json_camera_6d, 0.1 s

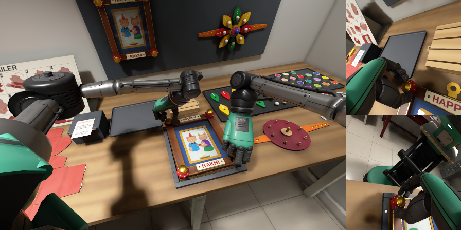R 204 123 464, 8 73 67, -25 67 -70, 27, tips 15 25 124, 24 67 126, 6 68 125, -10 40 66, -21 40 59. L -19 18 603, 7 74 67, 85 30 -43, 27, tips 15 -26 125, 24 -67 126, 6 -68 125, -10 -41 66, -22 -39 60. Base. Head 30 35. Camera 479, -7 -74 -67
{"right": {"position": [0.204, 0.123, 0.464], "rotation": [0.965, 0.109, -0.237, -0.247, 0.670, -0.700], "gripper": 0.027, "thumb": [0.015, 0.025, 0.124], "index": [0.024, 0.067, 0.126], "middle": [0.006, 0.068, 0.125], "ring": [-0.010, 0.040, 0.066], "little": [-0.021, 0.040, 0.059]}, "left": {"position": [-0.019, 0.018, 0.603], "rotation": [0.514, -0.601, 0.612, 0.855, 0.297, -0.426], "gripper": 0.027, "thumb": [0.015, -0.026, 0.125], "index": [0.024, -0.067, 0.126], "middle": [0.006, -0.068, 0.125], "ring": [-0.010, -0.041, 0.066], "little": [-0.022, -0.039, 0.060]}, "base": [0.000, 0.000, 0.000], "head": [0.522, 0.609]}

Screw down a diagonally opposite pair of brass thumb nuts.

{"right": {"position": [0.204, 0.123, 0.464], "rotation": [0.960, 0.125, -0.253, -0.269, 0.667, -0.695], "gripper": 0.019, "thumb": [0.015, 0.029, 0.124], "index": [0.024, 0.061, 0.126], "middle": [0.006, 0.063, 0.125], "ring": [-0.010, 0.040, 0.065], "little": [-0.022, 0.039, 0.059]}, "left": {"position": [-0.019, 0.018, 0.604], "rotation": [0.538, -0.593, 0.599, 0.840, 0.315, -0.443], "gripper": 0.018, "thumb": [0.015, -0.029, 0.125], "index": [0.024, -0.061, 0.126], "middle": [0.006, -0.063, 0.125], "ring": [-0.010, -0.041, 0.065], "little": [-0.021, -0.039, 0.060]}, "base": [0.000, 0.000, 0.000], "head": [0.522, 0.608]}
